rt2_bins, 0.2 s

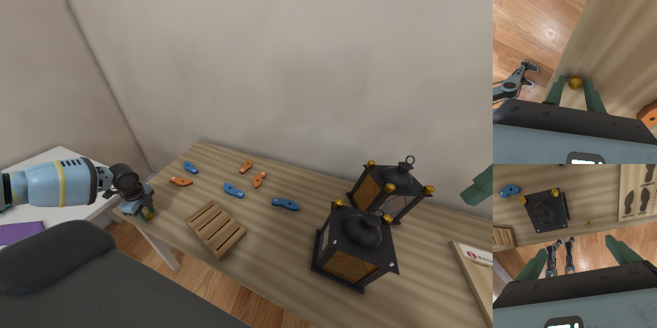R 437 -268 405, 0 0 -100, 0 -100 0, 110. L 360 535 15, -1 0 -100, 97 25 -1, 38. Base. Head 23 40. Camera 171 33 592, 70 30 -65, 39 -92 0

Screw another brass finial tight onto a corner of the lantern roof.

0 128 128 128 128 128 128 0 128 128 124 128 128 128 168 128 128 128 128 128
